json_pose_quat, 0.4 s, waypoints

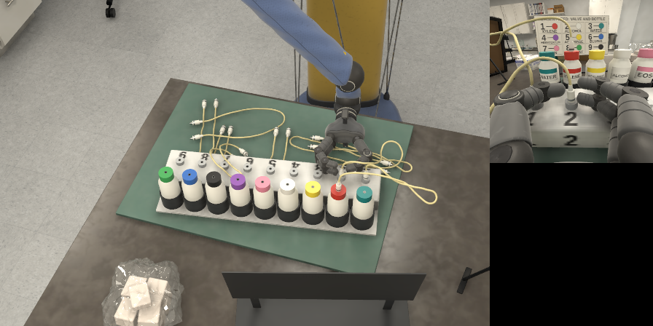R 947 -15 99, 100 -6 -5, -6 -99 -9, 19, tips 0 -22 159, 15 19 160, -15 20 160. Base. Camera 2120 -38 1548, -63 -13 -77, -10 99 -8
{"arm": {"position": [0.947, -0.015, 0.099], "rotation": [0.010, -0.722, 0.052, -0.690], "gripper": 0.019, "thumb": [0.000, -0.022, 0.159], "index": [0.015, 0.019, 0.160], "middle": [-0.015, 0.020, 0.160]}, "base": [0.000, 0.000, 0.000]}

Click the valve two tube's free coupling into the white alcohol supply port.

{"arm": {"position": [0.947, -0.014, 0.101], "gripper": 0.022, "thumb": [0.000, -0.024, 0.158], "index": [0.015, 0.022, 0.160], "middle": [-0.015, 0.021, 0.160]}}
